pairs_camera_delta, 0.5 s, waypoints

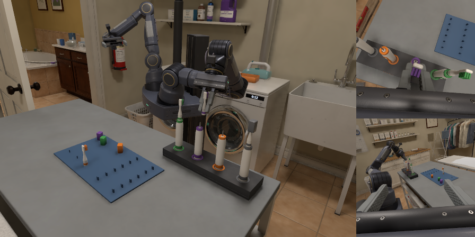R -368 -435 1399, 41 44 -80, -91 21 -35, 110. L 89 -33 810, -28 95 -15, -90 -20 39, 13. Base. Camera 502, 3 -92 -40

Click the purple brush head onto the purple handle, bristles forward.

R: position x=+0 y=+1 z=+0 rotation rx=+0.0 ry=+0.0 rz=-0.1 | L: position x=-7 y=+9 z=-12 rotation rx=+0.1 ry=+0.9 rz=+0.4 grip=-13 | base forward=+0 left=+0 turn_left=+0.0
